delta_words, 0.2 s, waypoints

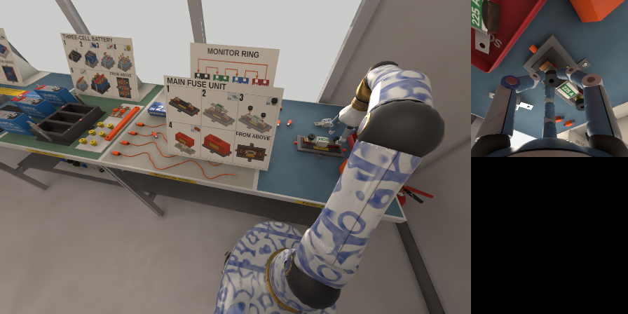R 419 476 465, 0 100 -1, -100 0 -8, 21, tips 0 -16 146, 20 10 146, -15 9 146. Base. Camera 542, 0 79 61, 100 0 0

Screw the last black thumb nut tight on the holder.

R left 1 up 1 cw 29 tipright 1 close 15t500511495i485495494m511493494 B500500500
